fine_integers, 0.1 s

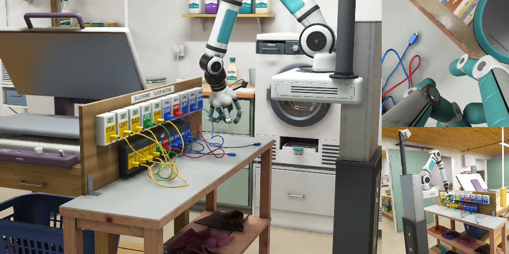R 396 -62 171, -14 -44 -89, 21 87 -46, 39, tips 0 28 100, 19 -6 147, 16 22 108, -16 22 108, -19 -6 147. Base. Camera -346 2102 562, 38 -91 -18, -92 -38 0
39602,-6230,17135,-3582,-29473,7063,3887,0,2833,10039,1944,-579,14699,1588,2180,10791,-1594,2180,10847,-1929,-578,14669,0,0,0

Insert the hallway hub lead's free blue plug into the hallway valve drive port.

38945,-9102,15785,-6067,-28779,6809,3859,0,2826,10046,1930,-584,14702,1596,2191,10807,-1571,2209,10775,-1940,-592,14678,8,3,-1
